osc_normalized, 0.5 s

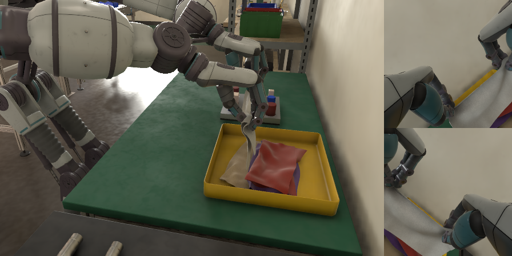R 826 -386 988, 36 1 -93, 92 16 35, 0, tips 23 50 154, 31 68 156, 5 60 155. L 825 -194 1008, 36 1 -93, -92 15 -35, 0, tips 21 -46 153, 30 -59 154, 5 -55 152. Base. Camera 840 -1033 1303, -20 86 -47, 97 23 0

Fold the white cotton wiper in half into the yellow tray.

[0.372, -0.035, -0.066, -0.010, -0.083, 0.007, 1.00, 0.000, 0.000, 0.000, 0.000, 0.000, 0.000, 0.000, 0.000, 0.000, 0.377, -0.038, -0.066, -0.005, -0.073, -0.004, 1.00, 0.000, 0.000, 0.000, 0.000, 0.000, 0.000, 0.000, 0.000, 0.000, 0.000, 0.000, 0.000]
